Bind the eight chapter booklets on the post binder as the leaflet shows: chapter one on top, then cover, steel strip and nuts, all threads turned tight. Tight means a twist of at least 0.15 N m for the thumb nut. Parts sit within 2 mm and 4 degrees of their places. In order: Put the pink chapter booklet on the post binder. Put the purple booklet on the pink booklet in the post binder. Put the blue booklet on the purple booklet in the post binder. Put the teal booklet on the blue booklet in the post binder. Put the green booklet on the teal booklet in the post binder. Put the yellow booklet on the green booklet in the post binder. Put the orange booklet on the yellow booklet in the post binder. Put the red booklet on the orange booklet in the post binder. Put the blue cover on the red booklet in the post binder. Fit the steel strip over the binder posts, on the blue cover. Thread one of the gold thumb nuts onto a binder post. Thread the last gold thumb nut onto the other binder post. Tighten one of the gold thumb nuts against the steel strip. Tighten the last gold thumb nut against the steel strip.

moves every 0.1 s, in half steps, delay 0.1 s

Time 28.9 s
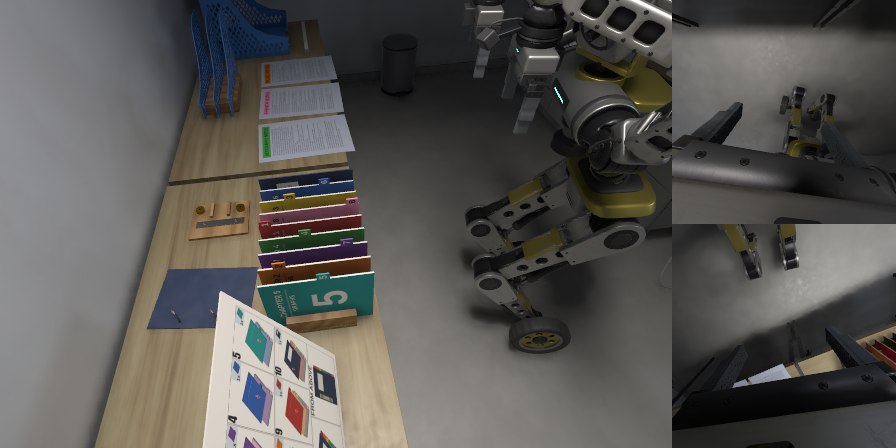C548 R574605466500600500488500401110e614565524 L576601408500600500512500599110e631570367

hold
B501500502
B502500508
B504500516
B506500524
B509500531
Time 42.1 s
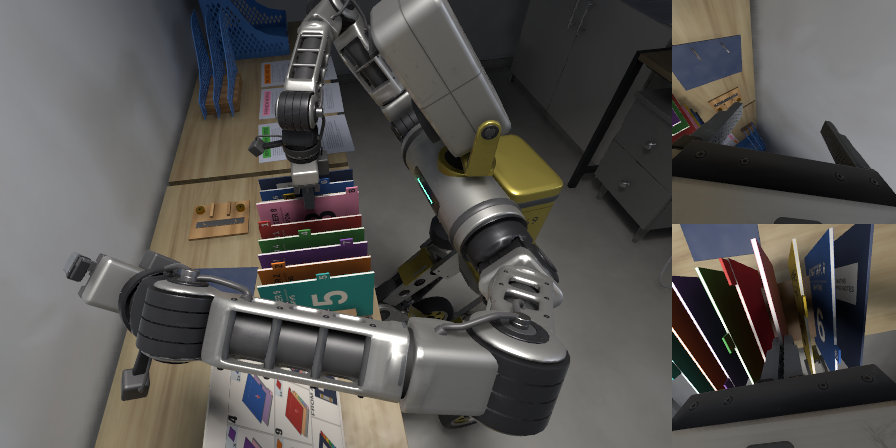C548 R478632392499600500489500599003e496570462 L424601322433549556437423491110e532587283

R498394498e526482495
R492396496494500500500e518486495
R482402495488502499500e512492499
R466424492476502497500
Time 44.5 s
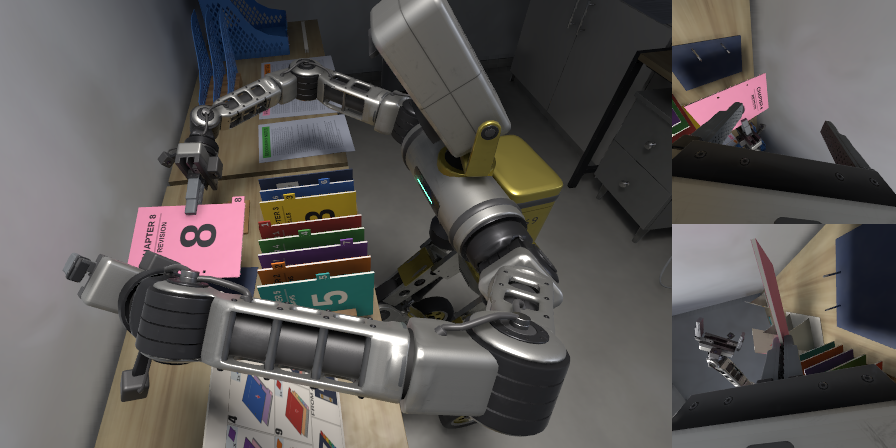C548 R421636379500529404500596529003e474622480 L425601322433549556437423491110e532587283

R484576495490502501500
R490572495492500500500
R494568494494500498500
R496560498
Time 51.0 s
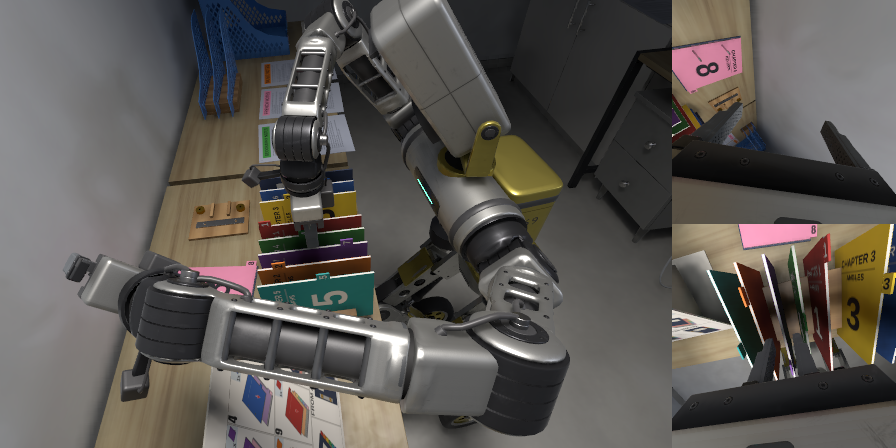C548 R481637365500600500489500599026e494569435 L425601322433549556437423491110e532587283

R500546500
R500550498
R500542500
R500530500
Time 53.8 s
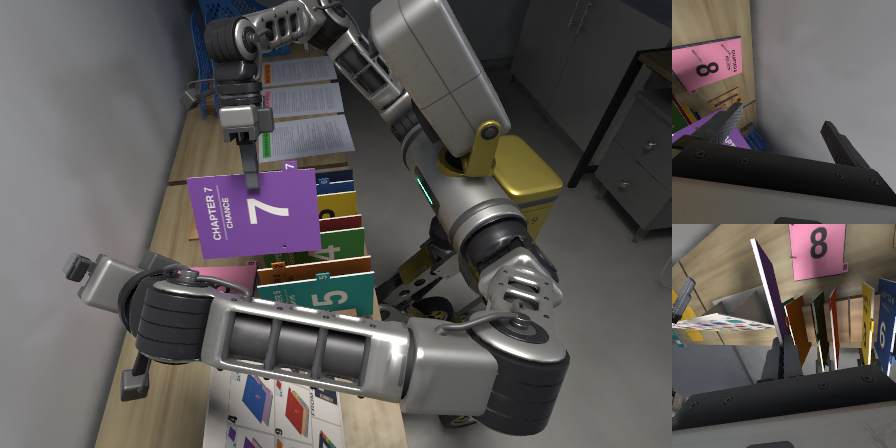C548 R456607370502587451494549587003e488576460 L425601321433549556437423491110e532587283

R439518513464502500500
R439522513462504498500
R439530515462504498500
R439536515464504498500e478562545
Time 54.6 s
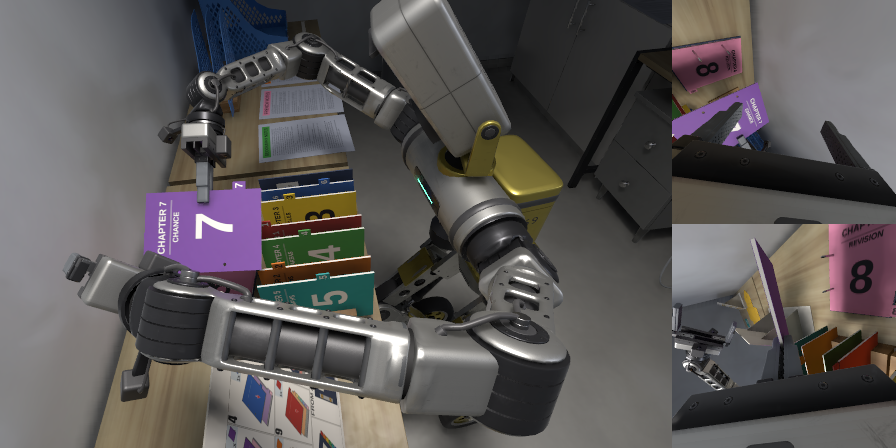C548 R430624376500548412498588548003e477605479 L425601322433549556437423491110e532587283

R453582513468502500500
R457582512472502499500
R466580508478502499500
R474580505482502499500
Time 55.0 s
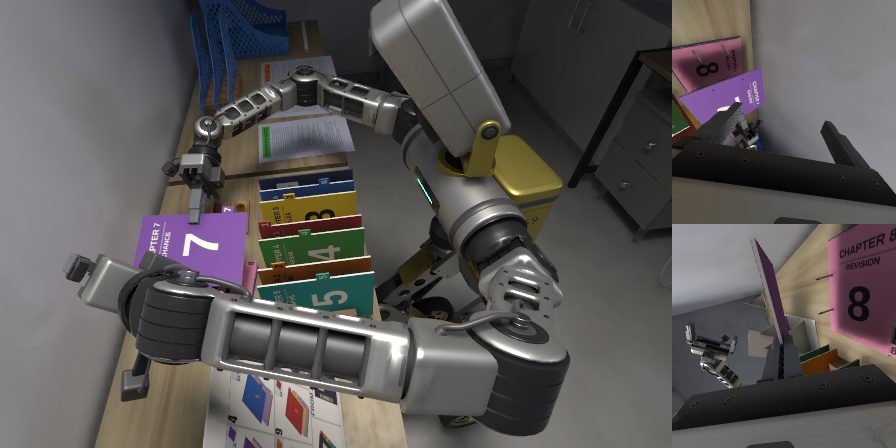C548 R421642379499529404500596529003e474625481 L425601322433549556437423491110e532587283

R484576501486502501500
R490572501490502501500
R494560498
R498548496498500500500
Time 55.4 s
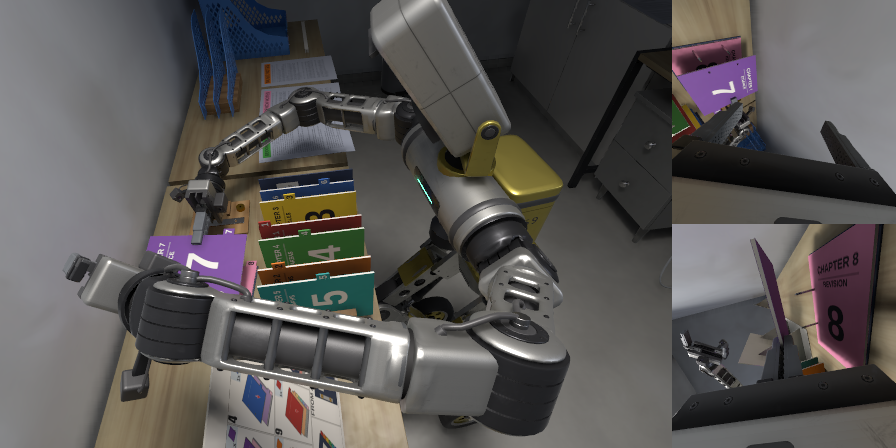C548 R418657379498522402500598522003e473637479 L425601322433549556437423491110e532587283

R500526498
hold
hold
hold
hold
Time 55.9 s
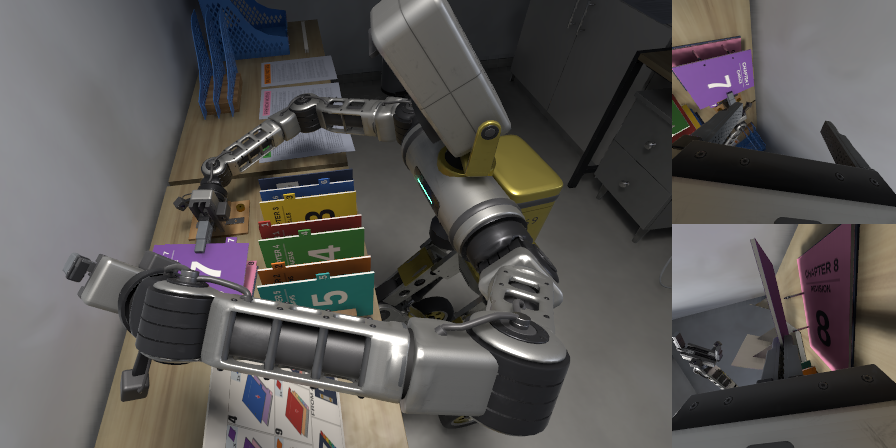C548 R418661379498521402500598521003e473639479 L425601322433549556437423491110e532587283

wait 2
R500500496498498500500
R500504494
R500510496498498498500
R500514498
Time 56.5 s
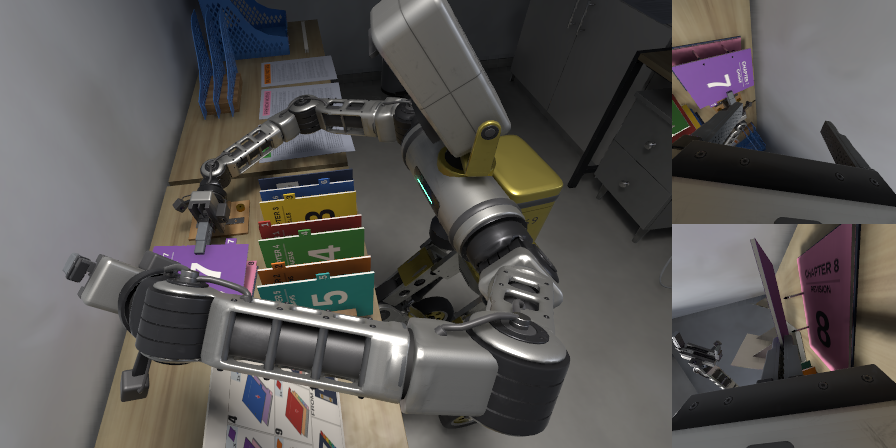C548 R418662378499520402500598520003e473640478 L425601322433549556437423491110e532587283

R500518500
R500522500
R500524500
R500526500500500500520e498506494
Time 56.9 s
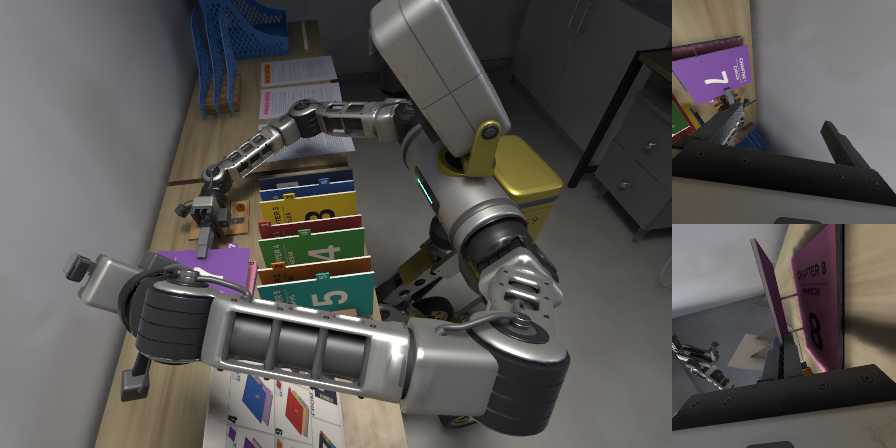C548 R418666378499520402501598520003e473643477 L425601322433549556437423491110e532587283

R500518500
hold
hold
R500500500500500500523
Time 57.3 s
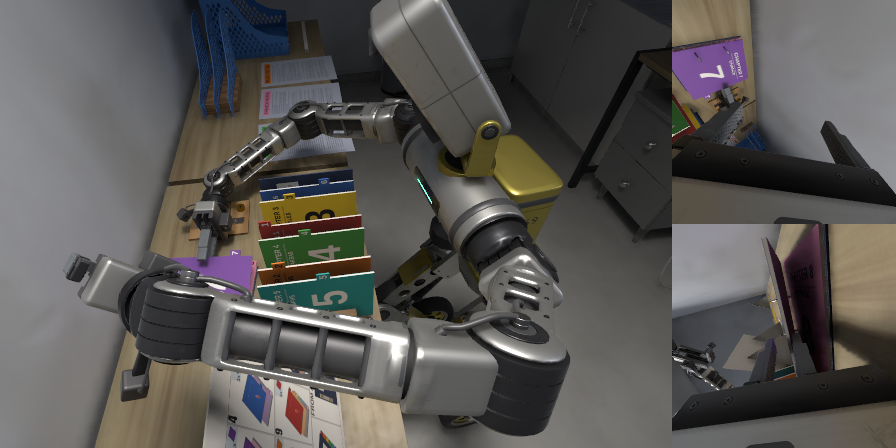C548 R418668378499520402500598520038e473643476 L425601322433549556437423491110e532587283

hold
hold
hold
R500500502500500500523
hold
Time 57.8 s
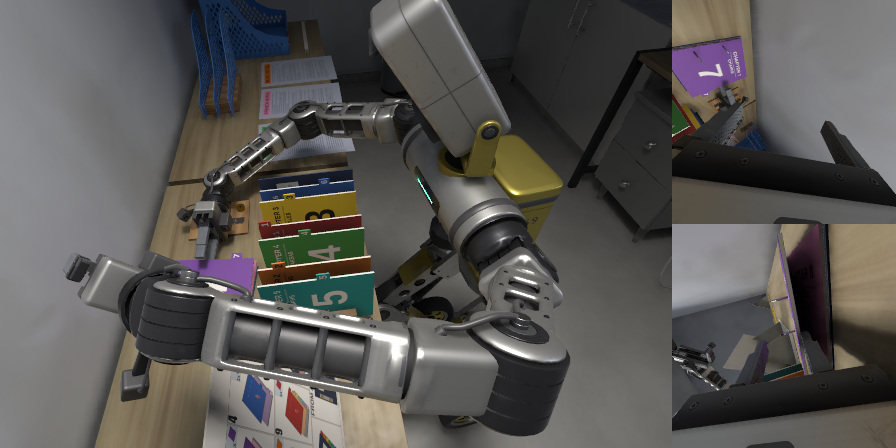C548 R418668378499520402500598520061e473643476 L425601322433549556437423491110e532587283

R500500506
R501500528
R501494550502500500496
R505470554506500500500
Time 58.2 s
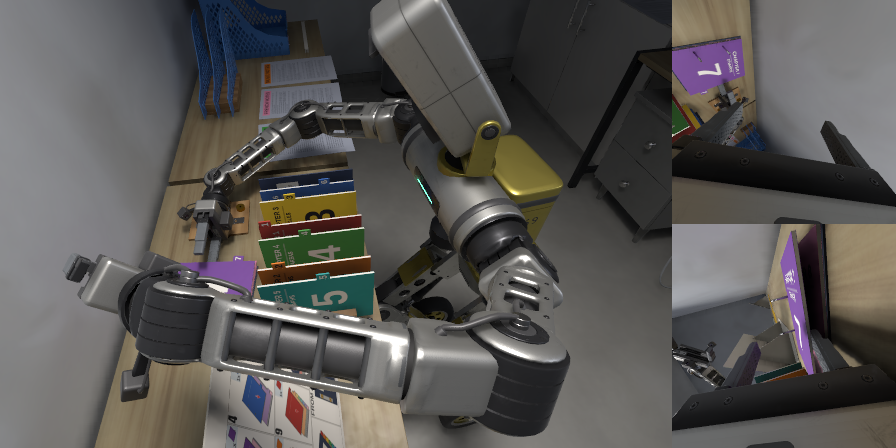C548 R418669382499520402500598520068e475642480 L425601321433549556437423491110e532587283

R510444544514498501488
R519438527524496503500
R527442515534496502488
R531446510538498502500
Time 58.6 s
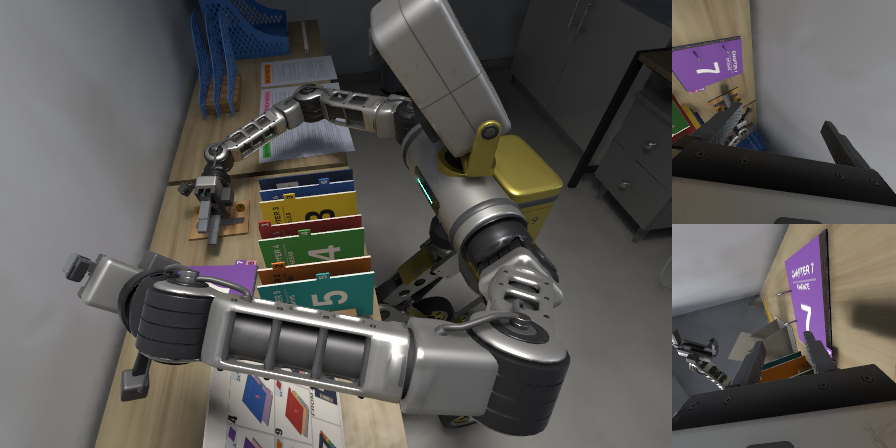C548 R422656390501537407499593537042e477629487 L425601322433549556437423491110e532587283

R531448512538498502492
R535454514538498502500
R541458514540496502495
R547462516540496500500
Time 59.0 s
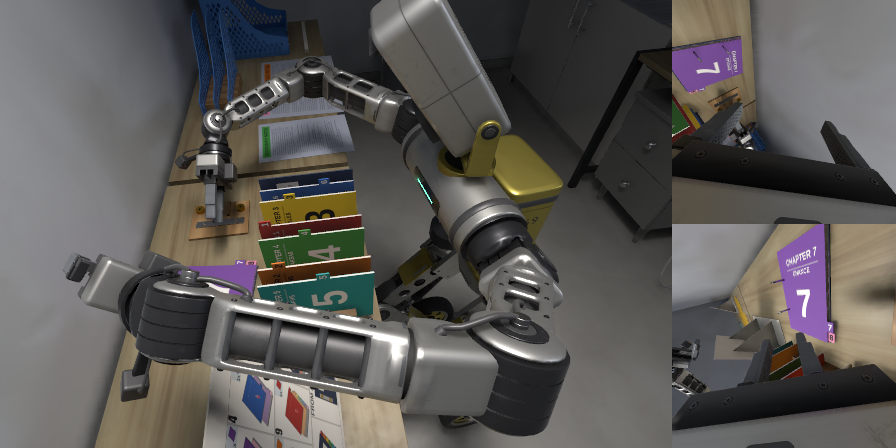C548 R428647393501559419497581559029e480613487 L425601322433549556437423491110e532587283

R551466519538496500497e520434495
R555470521538498502500
R559472521538498502500
R563474523538496502500
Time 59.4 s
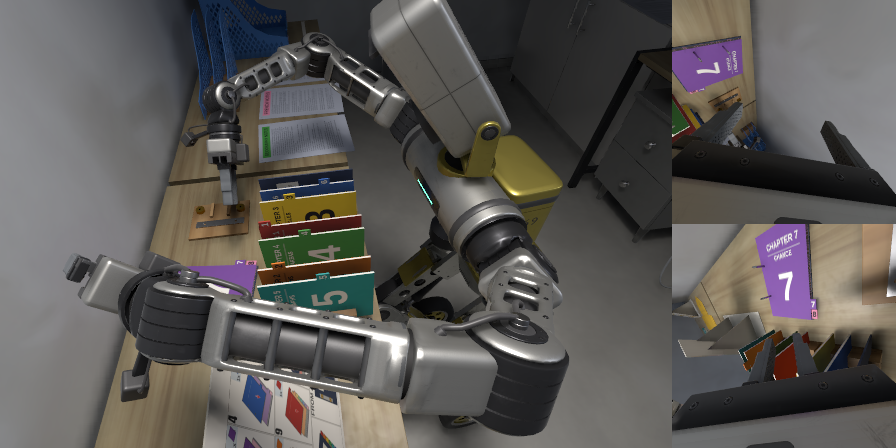C548 R441639398501582442494558581026e484600486 L425601322433549556437423491110e532587284

R565478525540496502500
R569478524540496502500
R569478524538498502500
R569478526538498500500
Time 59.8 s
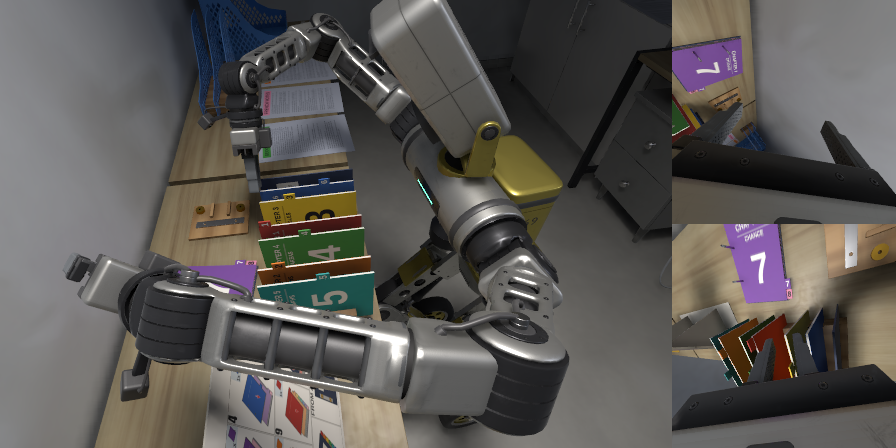C548 R456634403500595468492532594026e489590484 L425601322433549556437423491110e532587284

R571480526538496500500e523450477
R573488526538496500500
R571500524534496502500
R557516519522498501500
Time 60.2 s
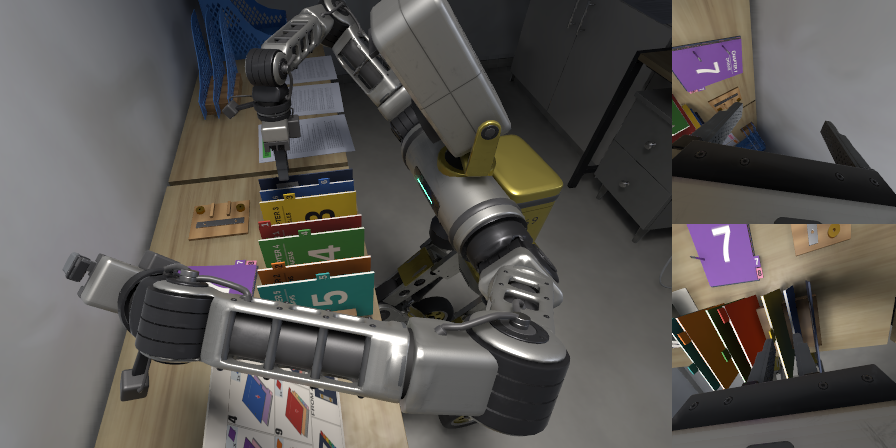C548 R469631408500600492490508599026e494580480 L425601322433549556437423491110e532587283

R539528512510500499500
R518522505504500498500
hold
hold
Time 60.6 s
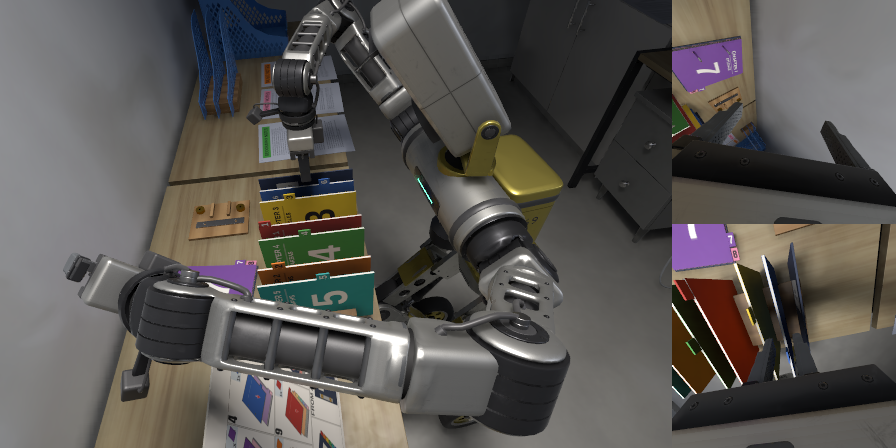C548 R476635410500600500489500599026e494580480 L425601322433549556437423491110e532587283

R500500500
hold
hold
R500516500
R500532500
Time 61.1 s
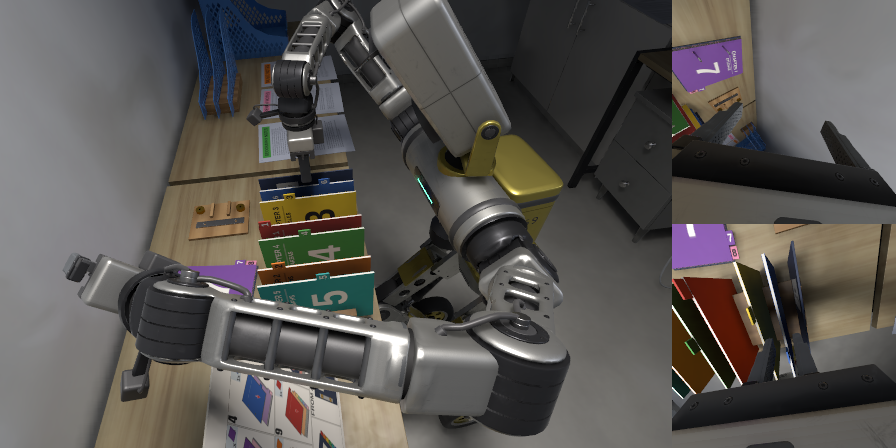C548 R476636410500600500489500599026e494581480 L425601322433549556437423491110e532587283

R498546500
R500550500
R500542500e494506498
R500530500
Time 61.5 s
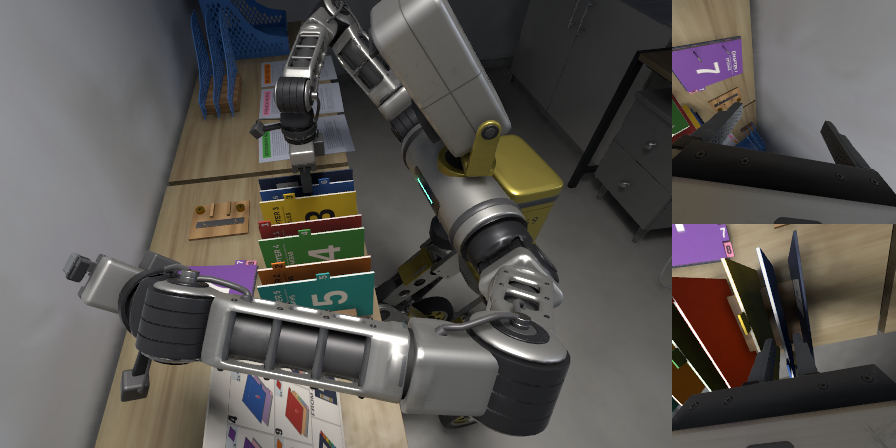C548 R476646410500600500489500599026e492583480 L425601322433549556437423491110e532587283

R500516500
hold
hold
R500500500500500502474
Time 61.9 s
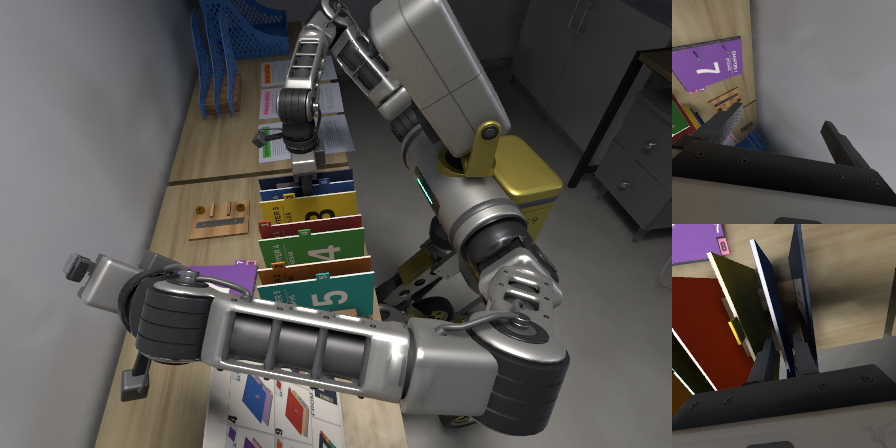C548 R476648410500600500489500599026e491583480 L425601322433549556437423491110e532587283

hold
hold
hold
R500496500
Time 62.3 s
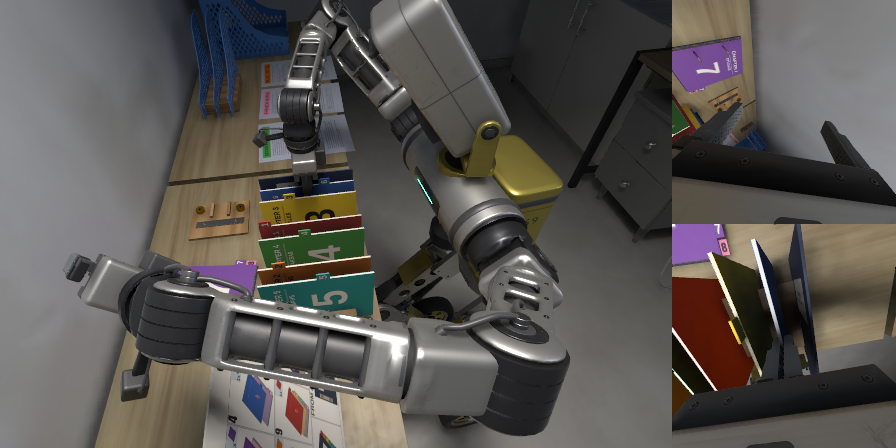C548 R476649410499600500489500599003e492583480 L425601322433549556437423491110e532587283

R500474500
R500448500
R500422500
R500404500
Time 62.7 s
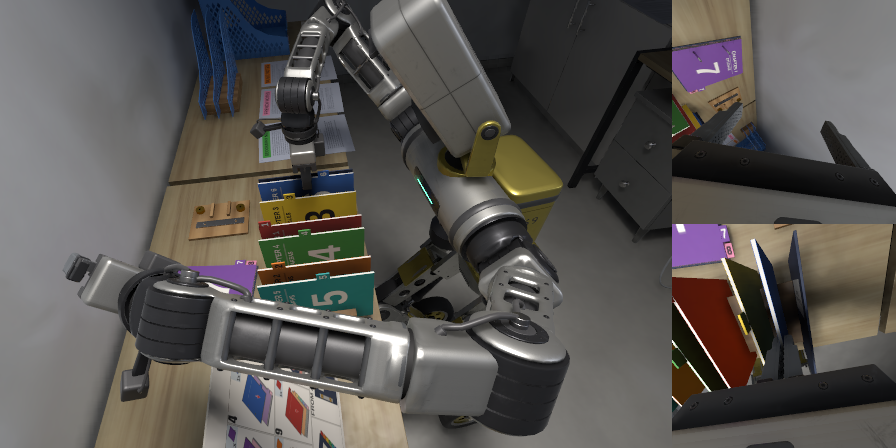C548 R476638410499600500489500599003e494581480 L425601322433549556437423491110e532587283

R500394500e526472491
R500394498e523470485
R498394496498500500500e519472481
R492398494494500498500e515476481
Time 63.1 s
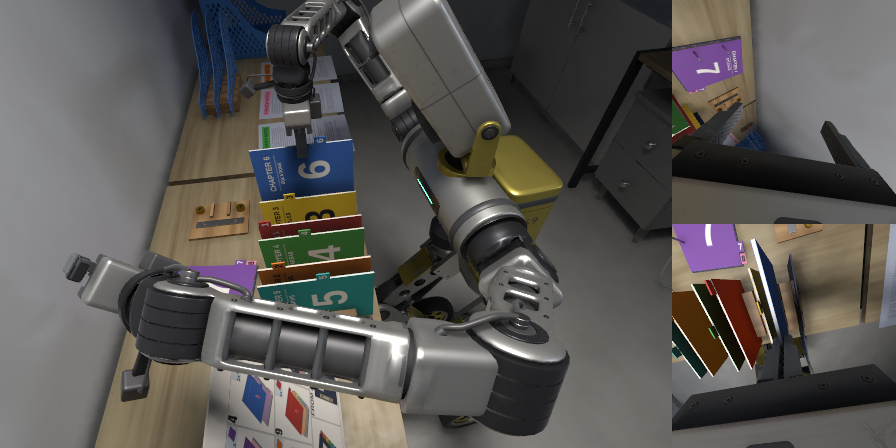C548 R476615410500600499489501599003e499575477 L425601322433549556437423491110e532587283

R477416487484500499500
R463440478474502499500
R452476472466502498500
R448504471464504498500
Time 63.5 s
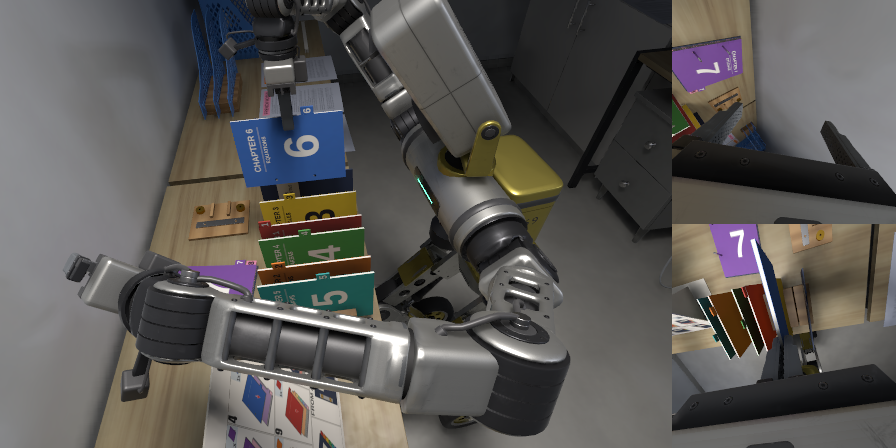C548 R469602406501598482490518598003e497575476 L425601321433549556437423491110e532587283

R448518471464504498500
R448520471462504500500
R448522471462502500500
R448522473464502498500
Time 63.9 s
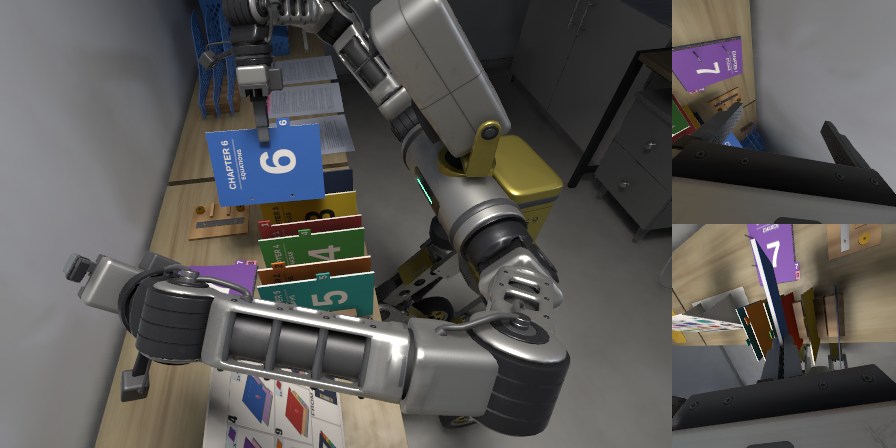C548 R458606399501590456493544589003e492583481 L425601322433549556437423491110e532587283

R450520473464502498500e483536519
R450518473464504498500
R448520473464504498500
R448522473462502498500
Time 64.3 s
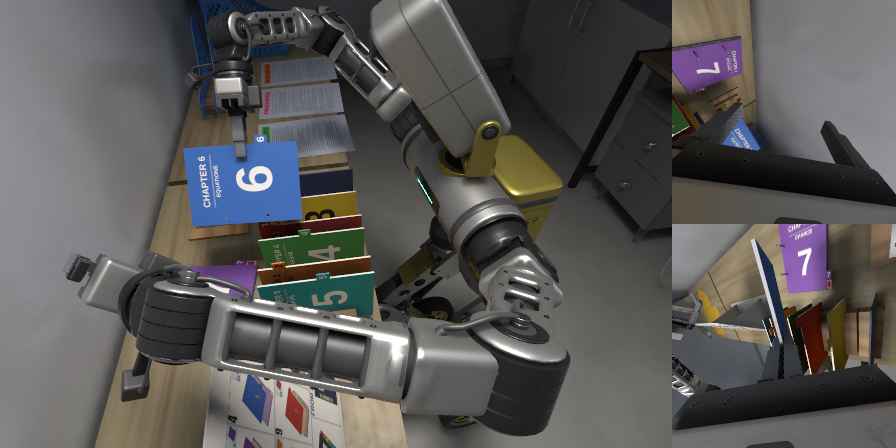C548 R447611393502575433495567574003e488592485 L425601322433549556437423491110e532587283

R446526473462504498500
R446528473464504498500
R445538473464504500500
R445546473464502500500
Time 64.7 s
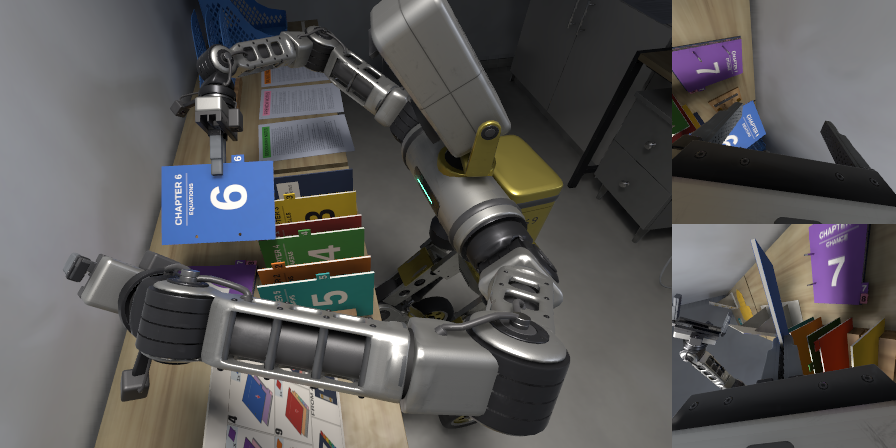C548 R434619386500551414498586551003e482603486 L425601322433549556437423491110e532587283

R445560475464502498500
R445572475468502498500
R451582479474502499500
R461584482480502499500
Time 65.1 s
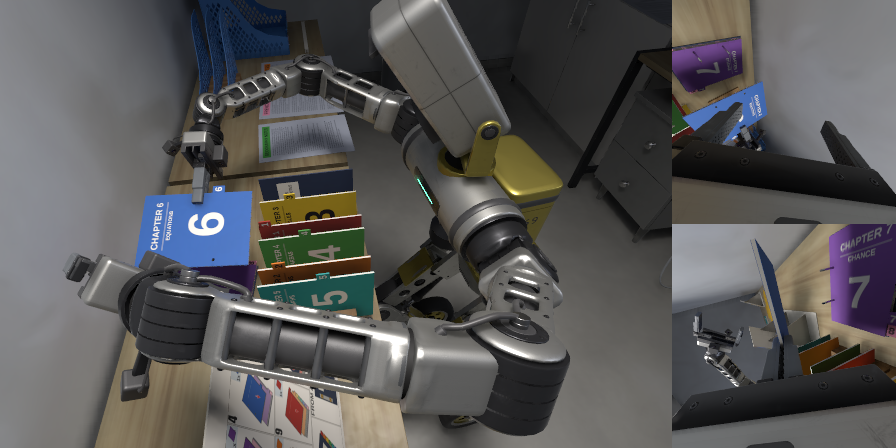C548 R422635381500531405499595531003e476620484 L425601322433549556437423491110e532587283

R471582485484502499500
R479580487488502499500
R485576491492500500500e493548484
R492572492494500500500e495540486
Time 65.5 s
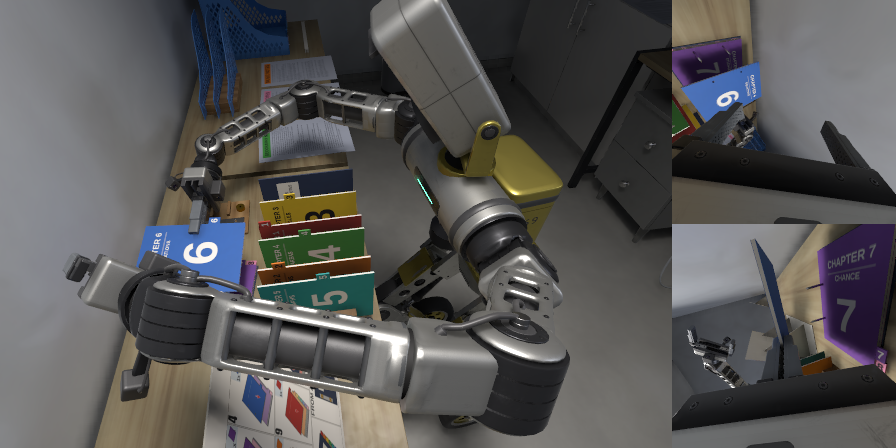C548 R418650379499523403500597523003e473633480 L425601322433549556437423491110e532586283

R496560494496500500500
R498548496
R500524498498500500500
hold
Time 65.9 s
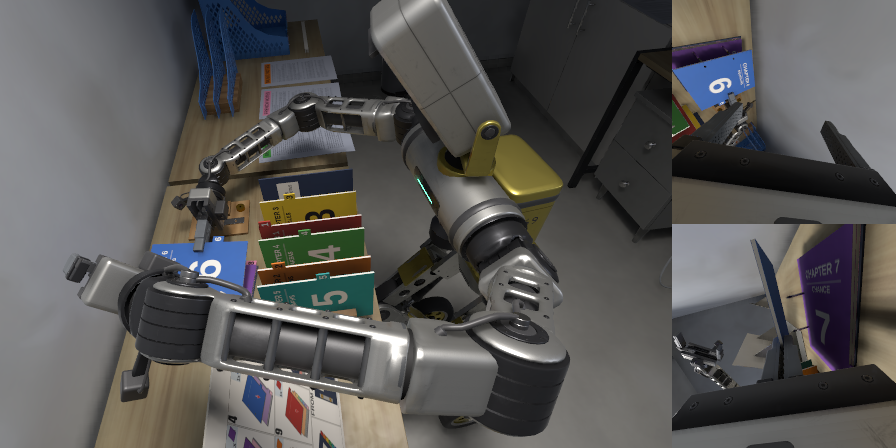C548 R418661378499521402500598521003e473639478 L425601322433549556437423491110e532587283

hold
hold
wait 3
R500508500
R498516500498502500500
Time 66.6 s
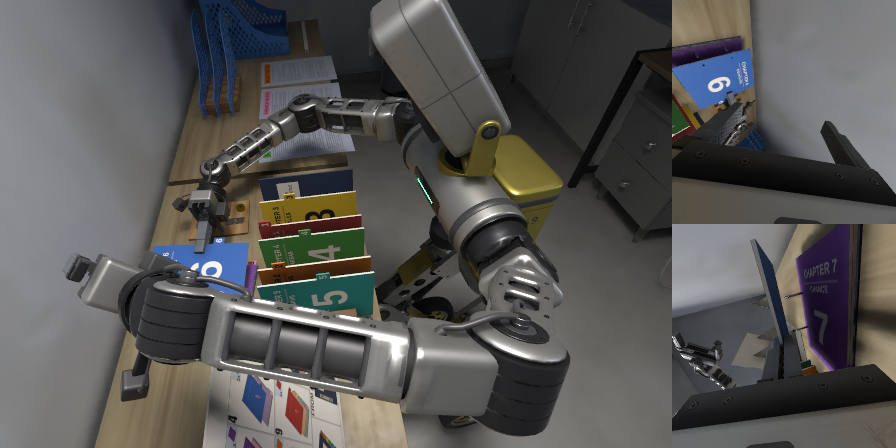C548 R418662378499521402500598521003e473639478 L425601322433549556437423491110e532587283

R500522500
R500522500
R500526500
R498528500502500500518
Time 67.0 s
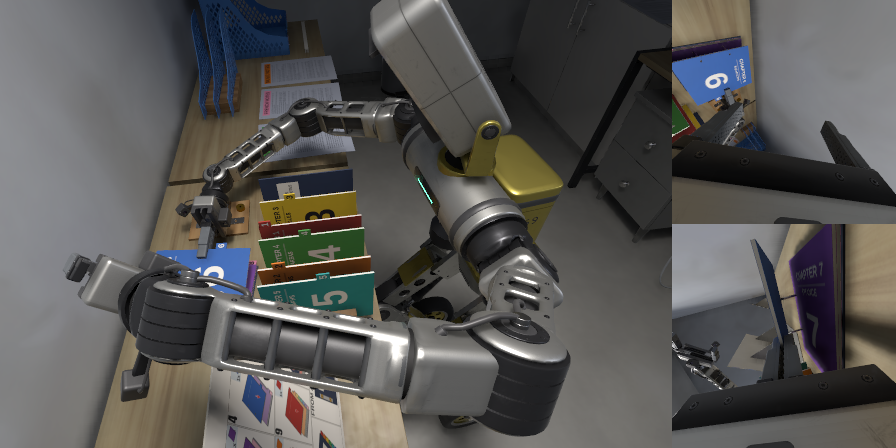C548 R418666378499520402500598520003e473642477 L425601322433549556437423491110e532587283

R500518500
hold
hold
R500500502500500500520
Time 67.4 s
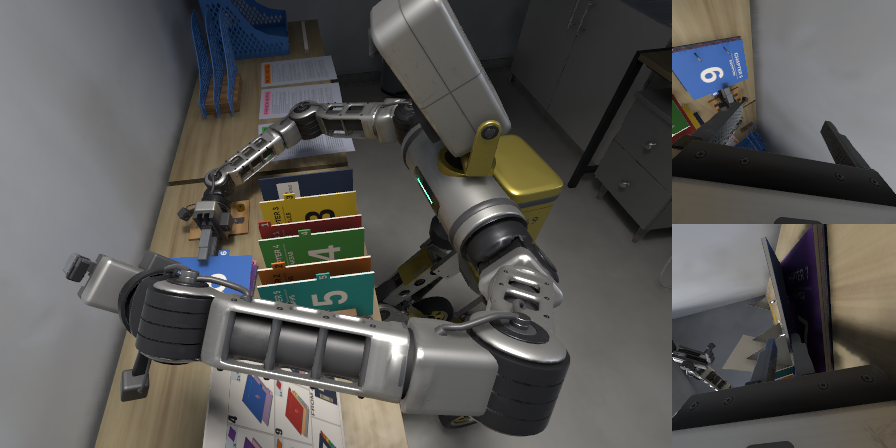C548 R418669378499521402500598521022e473643477 L425601322433549556437423491110e532587283

hold
R500500502500500500521
hold
R500498506
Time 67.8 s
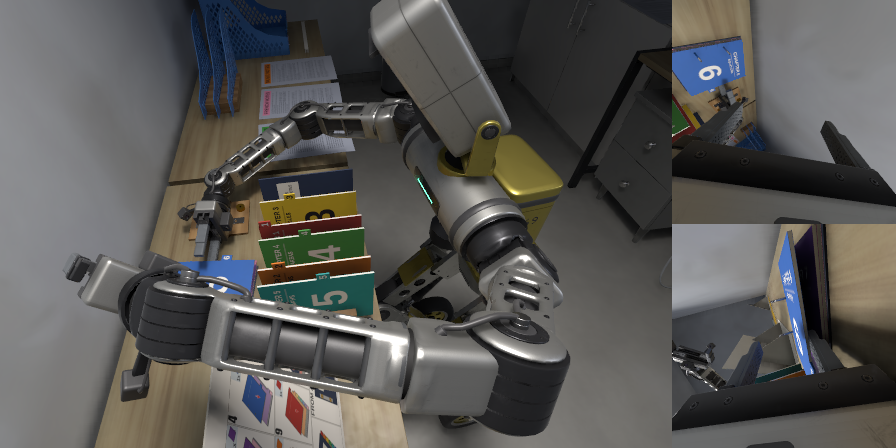C548 R418669378499521402500598521063e473643477 L425601322433549556437423491110e532587283

R505498526
R511498548
R513490561
R517476559502500500494
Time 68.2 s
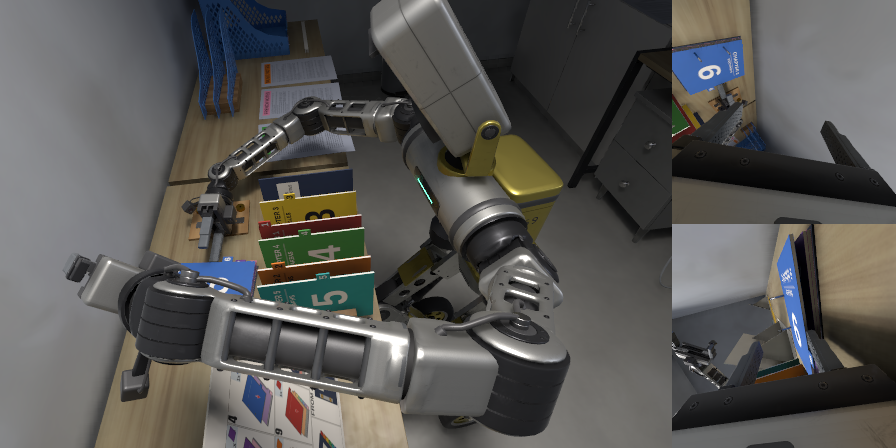C548 R420668387498521402500598521063e477642484 L425601322433549556437423491110e532587283

R526454531512498501500
R536436496524498501486
R543430472532498500500
R546434466536496502492
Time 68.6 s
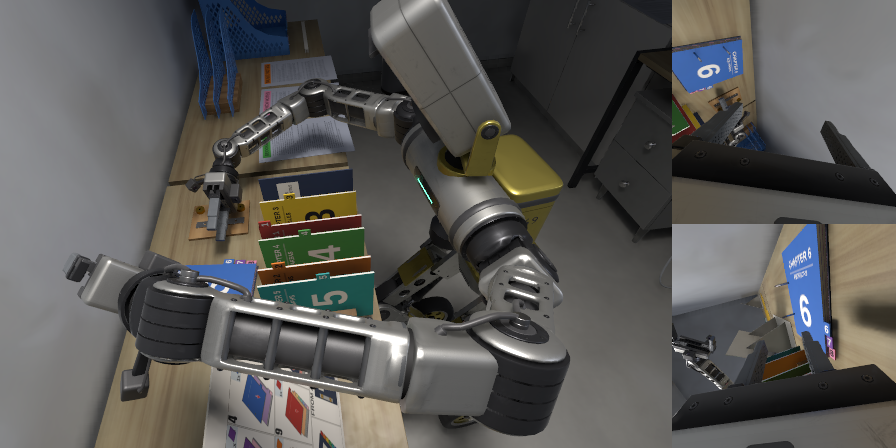C548 R427655389499535406499594535049e479630490 L425601321433549556437423491110e532587283

R548436463536496502500e495402482
R548438465538498500494
R548442465538498500500
R548446463536496502495
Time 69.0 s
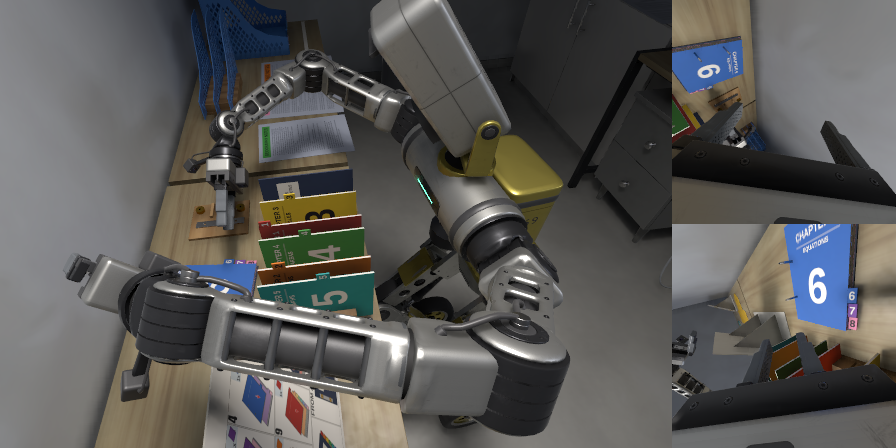C548 R437642381500560420497580560035e479609484 L425601322433549556437423491110e532587283

R552454461536496502500
R554460461538498502496
R556468461538498502500
R556474459536498500500
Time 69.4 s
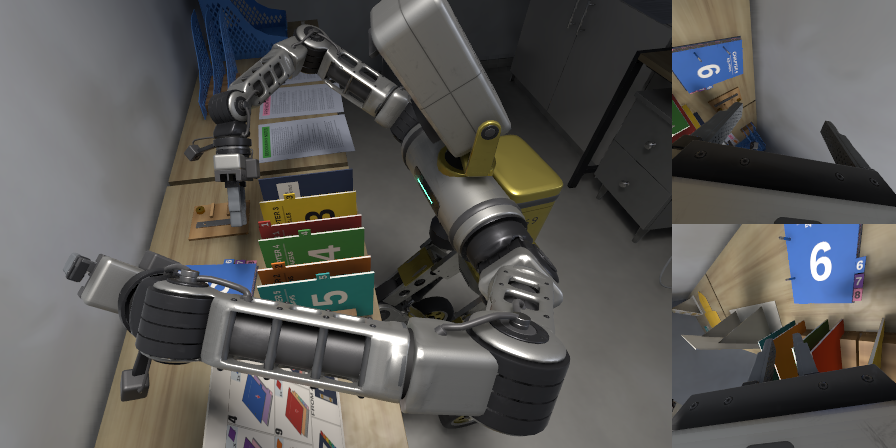C548 R449633373501580439495560579026e480591471 L425601322433549556437423491110e532587283

R558482457536496500500
R560486457536496502500
R562494457536496502500
R564500455536498502500e529456402
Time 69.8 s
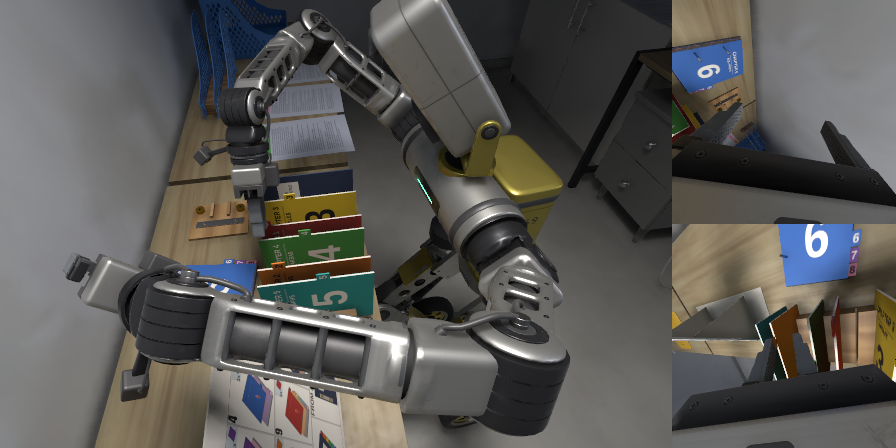C548 R461631364501593463492537593026e483580452 L425601322433549556437423491110e532587283

R564504455536498502500e533464396
R564504455536496500500e533476396
R564508453534496500500
R562512453530498500500
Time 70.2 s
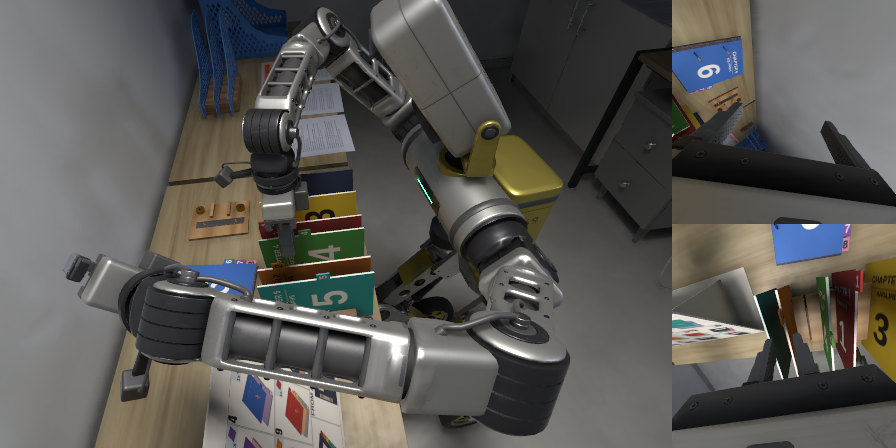C548 R475632354500599490490510599026e490574430 L425601322433549556437423491110e532587283

R552520463520498501500
R535522476510498501500
R515514487504500500500
R506506494
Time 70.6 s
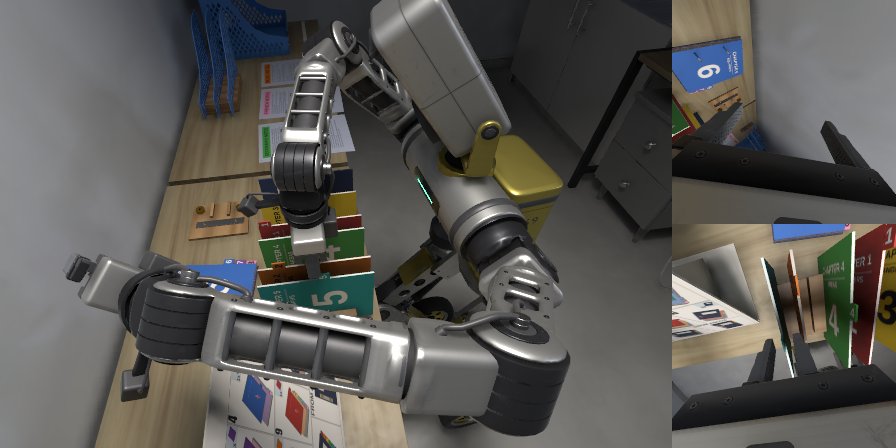C548 R483635348500600500489500599026e494575419 L425601322433549556437423491110e532587283

R500502500
hold
hold
hold
R500516500
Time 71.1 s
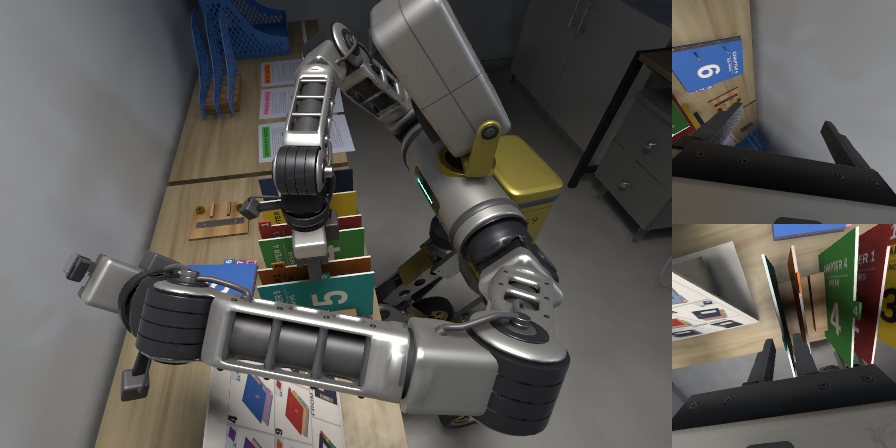C548 R483635348500600500489500599026e494575419 L425601322433549556437423491110e532587283

R500532500
R500546500
R500548500
R500542500
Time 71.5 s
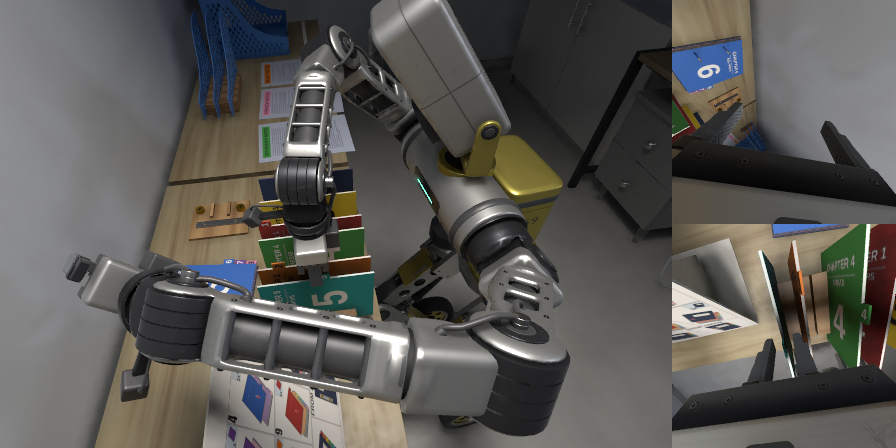C548 R483643348500600500489500599026e492577418 L425601322433549556437423491110e532587283

R500532500
R500516500
R500506500
R500500500
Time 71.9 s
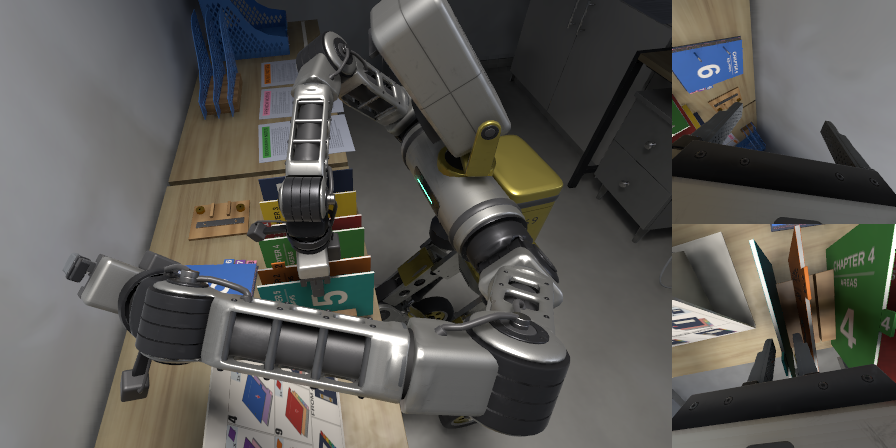C548 R483648348500600500489500599026e491578418 L425601322433549556437423491110e532587283

R500500500500498500474
hold
hold
hold
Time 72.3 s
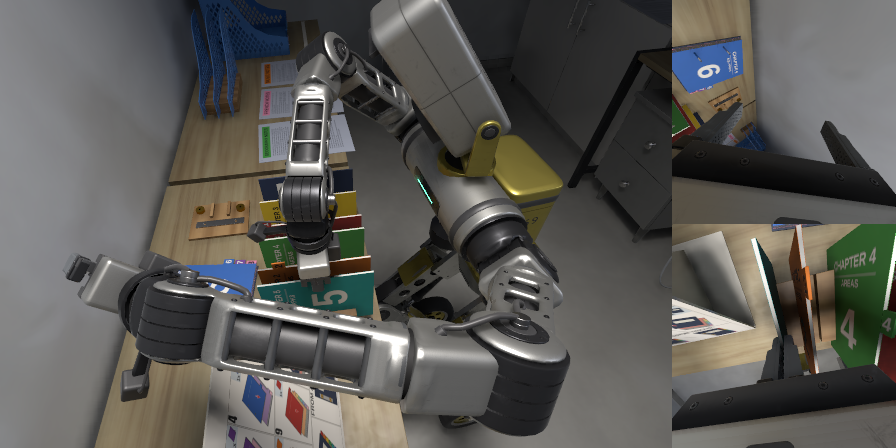C548 R483649348500600500488500599004e491578418 L425601322433549556437423491110e532587283

R500496500
R500474500
R500448500
R498422502498500500500
R492408504494502500500
